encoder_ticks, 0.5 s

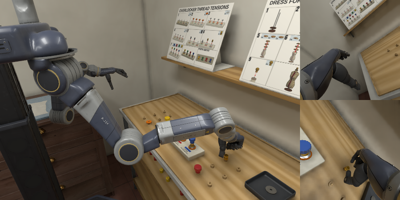R joints 34 40 -15 57 36 -70 -47, 602 -362 50, -1 0 -100, 92 39 -1, 16, tips 17 25 107, 17 69 108, 7 44 74, -10 40 66, -22 39 60. L joints 22 -7 30 127 52 -72 -43, 399 350 202, 50 0 -87, -87 0 -50, 96, tips 15 12 123, 21 -106 124, 4 -106 125, -13 -107 122, -28 -104 102. Torso joints 588. Base. Camera 93 -819 589, 36 84 -41, 90 -43 -8
2438,2506,1872,2700,2460,1250,1513,16,17,25,107,17,69,108,7,44,74,-10,40,66,-22,39,60,2299,1969,2385,3496,2635,1228,1557,96,15,12,123,21,-106,124,4,-106,125,-13,-107,122,-28,-104,102,588,0,0,2048

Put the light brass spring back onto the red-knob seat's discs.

2438,2503,1875,2691,2461,1265,1510,17,17,26,107,17,69,108,7,44,74,-10,40,66,-21,39,60,2299,1969,2385,3496,2635,1228,1557,96,15,12,123,21,-106,124,4,-106,125,-13,-107,122,-28,-104,102,588,0,0,2048
